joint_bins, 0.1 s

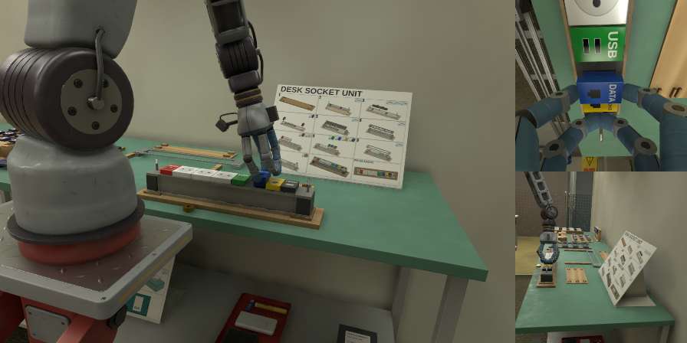R joints 18 17 139 -46 25 24, 628 -189 100, 0 -32 -95, 100 1 0, 42, tips 19 -29 146, 18 29 146, -18 3 146, -18 -7 146. Torso joints 392. Base. Camera -65 -368 322, 91 27 -30, 30 -95 4

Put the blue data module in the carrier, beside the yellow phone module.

128 130 128 124 127 132 56 128 128 128 128 128 128 128 128 128 128 128 128 128 128 128 128
